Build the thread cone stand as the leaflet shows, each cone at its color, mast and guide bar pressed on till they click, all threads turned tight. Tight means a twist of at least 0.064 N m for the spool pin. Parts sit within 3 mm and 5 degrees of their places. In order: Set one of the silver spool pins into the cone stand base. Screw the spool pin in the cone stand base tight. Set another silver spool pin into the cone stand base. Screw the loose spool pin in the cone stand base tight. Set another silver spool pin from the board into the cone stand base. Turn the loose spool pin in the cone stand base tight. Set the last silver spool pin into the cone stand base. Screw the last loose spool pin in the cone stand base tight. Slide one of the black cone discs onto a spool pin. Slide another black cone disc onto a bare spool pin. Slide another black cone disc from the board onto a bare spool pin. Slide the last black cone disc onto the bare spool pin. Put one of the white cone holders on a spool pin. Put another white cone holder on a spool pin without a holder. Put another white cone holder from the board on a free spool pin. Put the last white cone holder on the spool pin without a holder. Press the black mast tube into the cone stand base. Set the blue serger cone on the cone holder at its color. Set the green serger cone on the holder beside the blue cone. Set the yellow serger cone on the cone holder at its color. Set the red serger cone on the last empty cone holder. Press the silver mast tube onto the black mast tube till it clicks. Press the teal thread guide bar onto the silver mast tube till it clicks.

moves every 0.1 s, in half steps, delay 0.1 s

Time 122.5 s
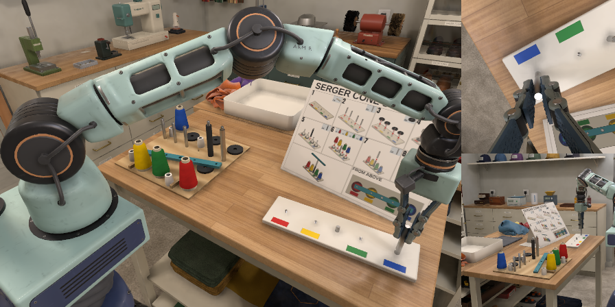C533 R590629365500600500434500575011e507533380

R500500500500560500500
R500500500500530500500
hold
hold
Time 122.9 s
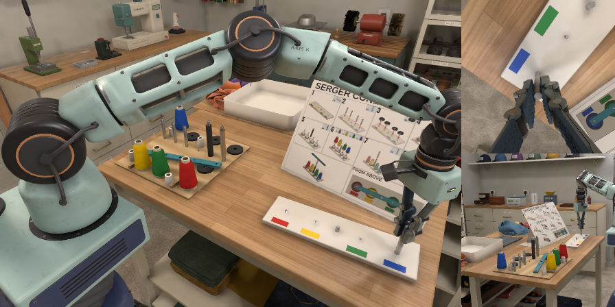C533 R590629365500600500466500594011e507535383

R500500500500500500511
hold
hold
hold
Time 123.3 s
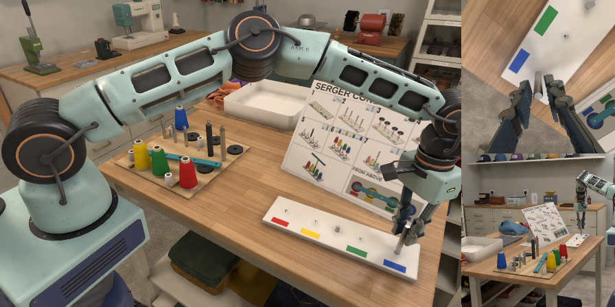C533 R590629365500600500466500594022e507535383

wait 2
R500476500500476500500
R500450500500448500500
R497420500500424500500
R492404506498406501508
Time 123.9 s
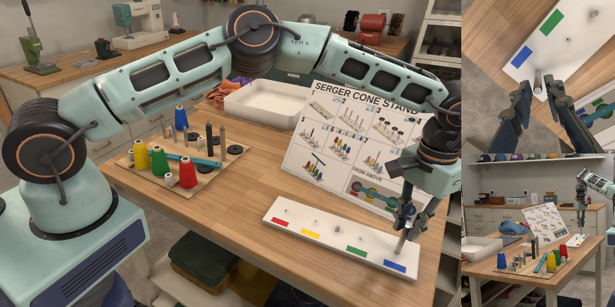C533 R590624366501600500449500586022e506532382

R470406526498398501500
R446422548500394500500
R425446569500394500500
R412468579498394501500e424422540
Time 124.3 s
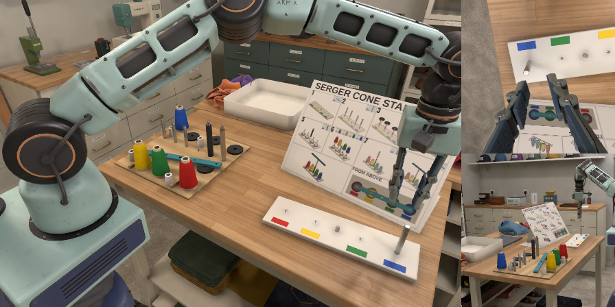C533 R584605371501600500405501530030e499516383

R408488583498396501500
R406498584500396503500
R406502582500396503500
R406504584498394501500
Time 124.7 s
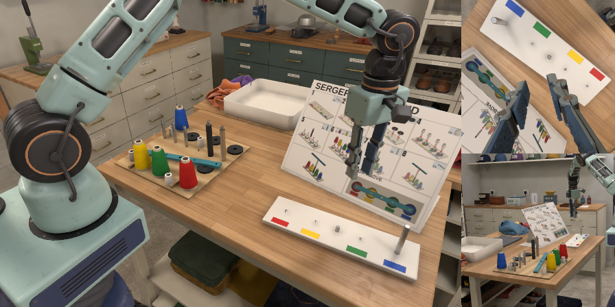C533 R565601388501600500411501454030e482500389

R406504584498394501500
R408504583500396503500
R408504580500398503500
R408504583501400502500
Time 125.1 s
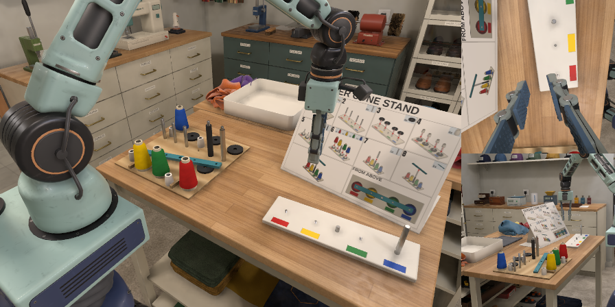C533 R545602407501600499471500404030e469490390

R406504584501414502500
R408504583500436503500
R408504583500466500500
R406504584500488500500
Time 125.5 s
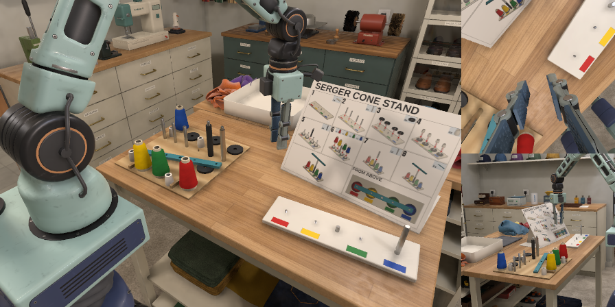C533 R528602423501600500528500404030e460485390

R406504582
R406504582
R408504583501502502500
R408504583
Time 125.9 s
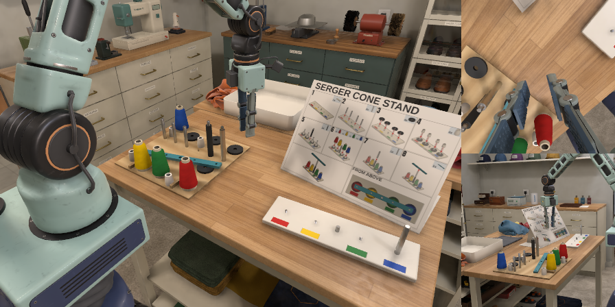C533 R508603441501600500538499408030e451484394

R408506583
R406504584
R408504583
R408504583
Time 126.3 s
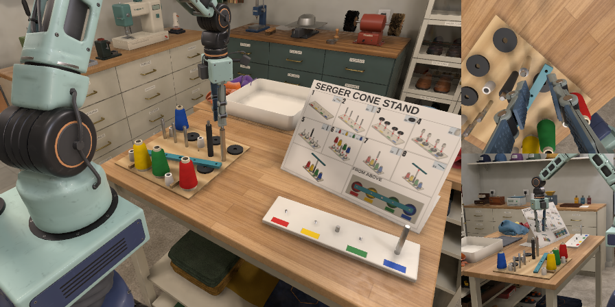C533 R485604462501600500538499407030e443486401

R408506583e459524542
R409512582
R417528573
R430542563
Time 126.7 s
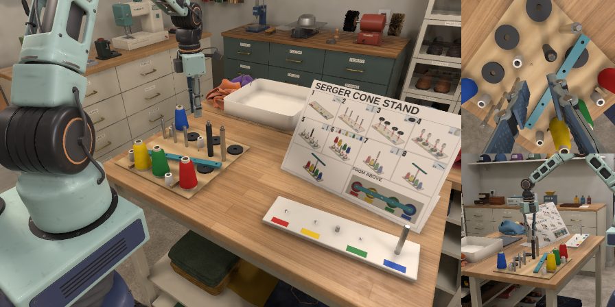C533 R465606480501600500537499407030e435492410

R454546542
R479540519
R495524507
hold
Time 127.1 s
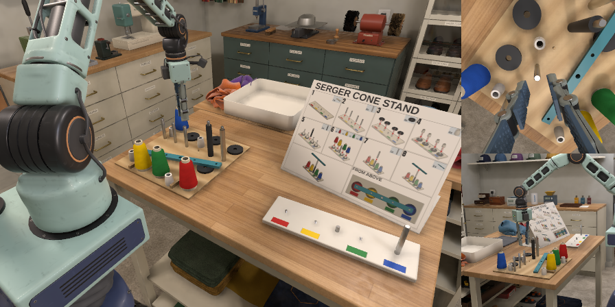C533 R455614490501600499538499407030e431499418

hold
hold
hold
R500516500
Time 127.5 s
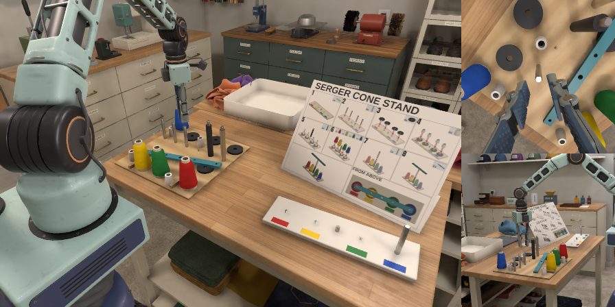C533 R454616490501600500538500407030e431499419

R499532498
R499548498
R500554500
R502548499
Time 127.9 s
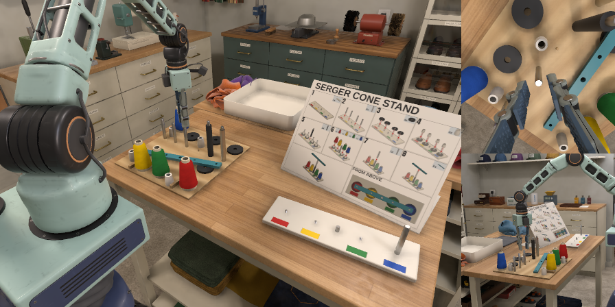C533 R454622490501600500538500407030e432502421

R500536500500500500470
R500522500
R500512500
hold
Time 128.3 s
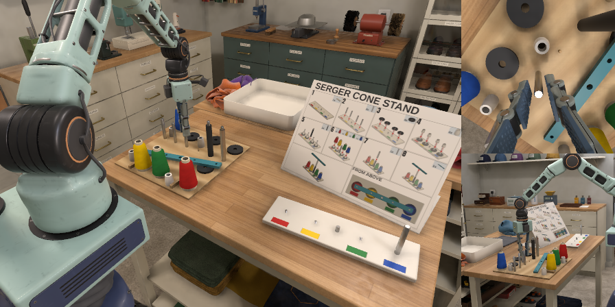C533 R454630490501600500538500407019e432506424

hold
R499478498
R501454494
R511436476
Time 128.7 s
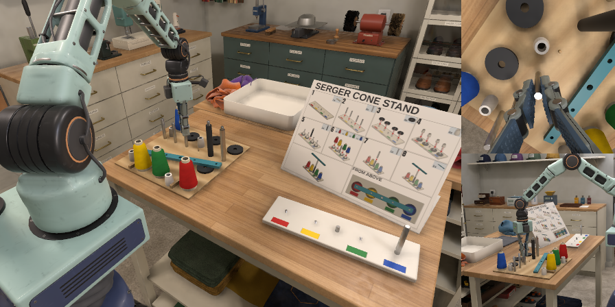C533 R454630490500600500538500407011e432505424

R526436452
R540452422
R553472402
R561488393
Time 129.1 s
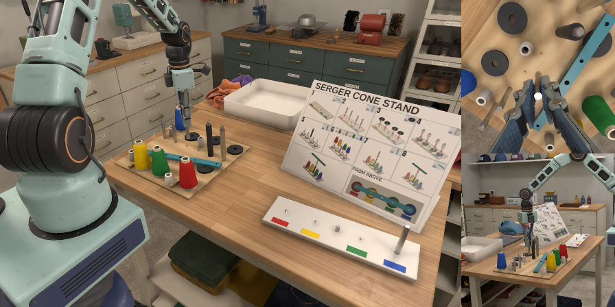C533 R459617480501600501538500407011e433494413

R565498392
R568502395
R570502399
R573502399
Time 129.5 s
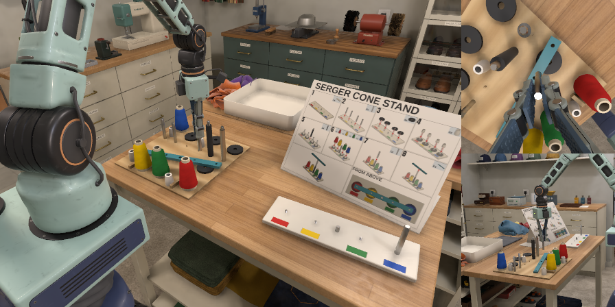C533 R473616457500600501538501407011e439485401

R576502402
R581502406
R584502406
R585502410
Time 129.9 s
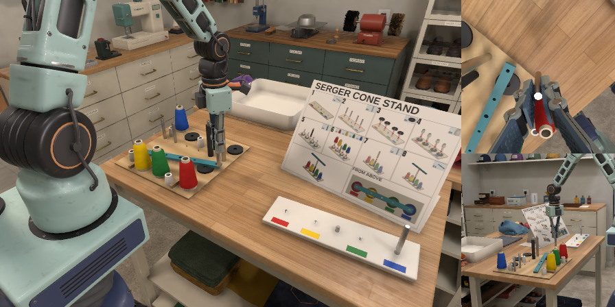C533 R487616438500600501538500407011e447482392

R589504412499496498500
R592504417499478498500
R595502420500456500500
R597502423500430500500
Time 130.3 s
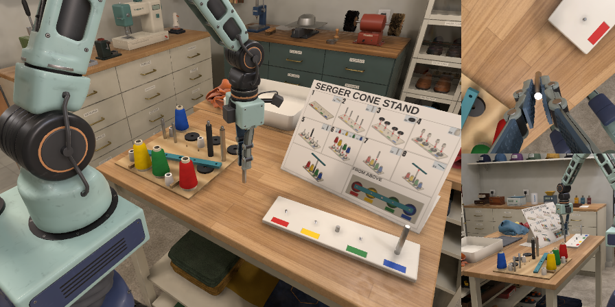C533 R508617416500600500544500410011e456482386

R599502425499412498500
R601502428499404498500
R602502432499402498500
R606502434502400499500
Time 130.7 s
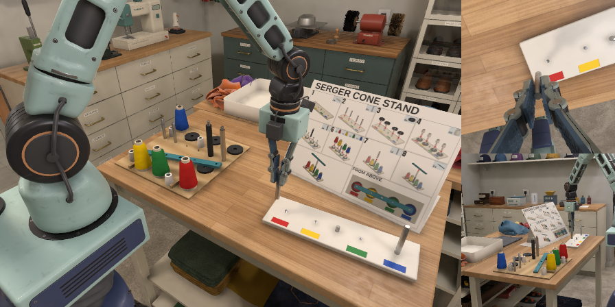C533 R526617401500600500582500443011e471485377

R608502437502402499500
R611502440500402497500
R610504446500404497500
R607510451500402497500
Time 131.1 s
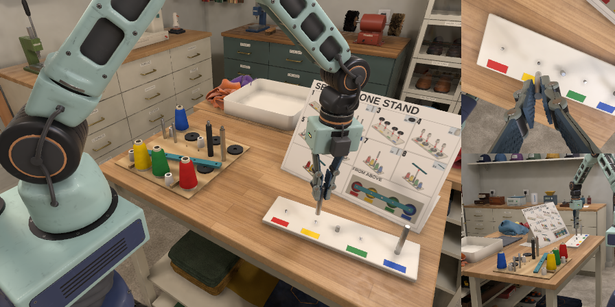C533 R552618385499600500598500521011e486493366

R595520458500404497500
R563530473500420497500
R533532487500442497500
R513520497499468498500
